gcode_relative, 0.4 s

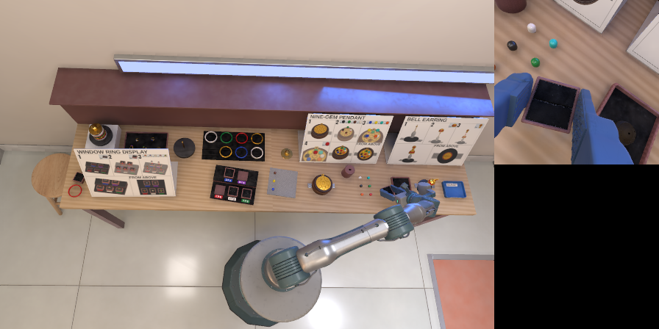R 501 -550 72, 54 25 -80, 45 -89 2, 48. Base. Camera -63 192 1630, 36 0 -93, 12 -99 4

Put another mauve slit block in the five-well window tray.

G91 G1 X0.5 Y-1.1 Z3.4 A0.0 B0.0 C0.0 S40.5
